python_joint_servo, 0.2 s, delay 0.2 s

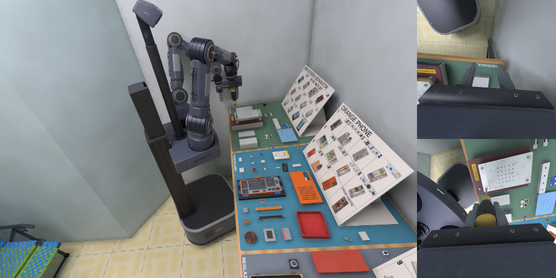R joints -48 20 -12 107 -13 66 164, 348 -35 228, 0 0 -100, 85 -52 0, 29. L joints 2 16 5 121 -29 48 -1, 366 222 121, 0 0 -100, 42 91 0, 44. Torso joints 498. Base. Camera -142 -1081 766, 21 79 -57, 91 -37 -19
right.servo_j([-0.842, 0.344, -0.213, 1.866, -0.229, 1.157, 2.865])
right.gripper.move(0.029)
left.servo_j([0.032, 0.275, 0.090, 2.114, -0.511, 0.842, -0.014])
left.gripper.move(0.044)
torso.move(0.498)
base.move(0.000, 0.000, 0.000)

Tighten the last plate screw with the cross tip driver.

right.servo_j([-0.743, 0.336, -0.089, 1.857, -0.268, 1.181, 2.177])
right.gripper.move(0.000)
left.servo_j([0.032, 0.274, 0.090, 2.116, -0.511, 0.842, -0.015])
